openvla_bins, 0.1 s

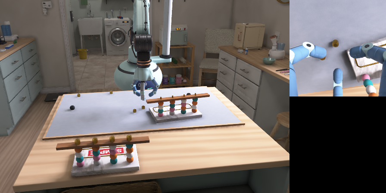R -2 4 1164, 2 93 37, 80 21 -56, 45, tips 0 -30 132, 26 16 133, -26 16 133. Base. Camera 516, -1 -92 -38

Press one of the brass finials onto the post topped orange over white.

127 132 130 128 128 128 80 128 128 128 128 128 128 128 128 128 128 128 128
